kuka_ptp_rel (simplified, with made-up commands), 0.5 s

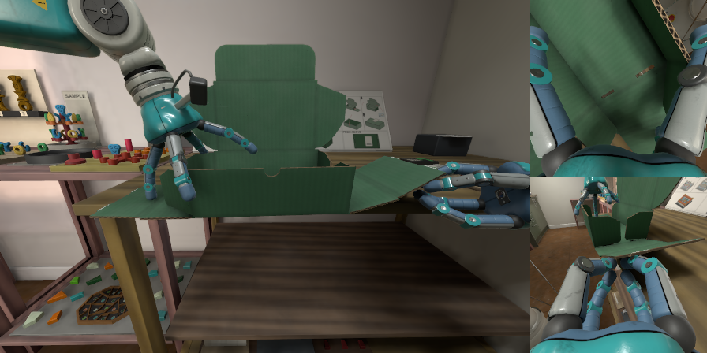R joints 11 73 -29 114 -15 37 -148, 405 -234 30, 32 95 -6, 65 -26 -71, 12, tips 0 -12 122, 13 0 123, 0 13 123, -13 0 123. L joints 85 55 -73 109 -83 65 -101, 451 99 38, 7 -39 -92, -99 -16 -1, 126, tips 0 91 111, 90 0 112, 0 -91 111, -90 0 112. Torso joints 388. Base. Head 0 17. Camera 170 0 125, 96 0 -30, 0 -100 0

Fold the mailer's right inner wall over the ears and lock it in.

R: PTP_REL {A1 17.10, A2 -6.08, A3 -7.86, A4 -7.37, A5 -3.23, A6 13.01, A7 8.30}
R: GRIP(36.8)
R: SET_thumb({thumb_x 0.0, thumb_y -13.3, thumb_z 0.3})
R: SET_index({index_x 7.8, index_y 0.0, index_z -0.2})
R: SET_middle({middle_x 0.0, middle_y 9.1, middle_z -0.1})
R: SET_ring({ring_x -8.0, ring_y 0.0, ring_z -0.1})
L: PTP_REL {A1 -0.04, A2 0.01, A3 -0.03, A4 0.04, A5 -0.06, A6 -0.05, A7 0.02}
